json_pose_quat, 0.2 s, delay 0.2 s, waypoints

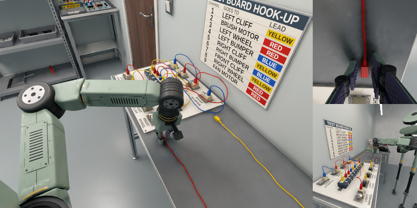R 633 153 28, 5 20 -98, -97 24 0, 22. Base. Camera 337 -190 593, 46 59 -66, 77 -64 -4
{"arm": {"position": [0.633, 0.153, 0.028], "rotation": [0.084, -0.614, 0.782, 0.065], "gripper": 0.022}, "base": [0.000, 0.000, 0.000]}

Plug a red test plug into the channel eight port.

{"arm": {"position": [0.632, 0.152, 0.023], "rotation": [0.084, -0.614, 0.782, 0.064]}}
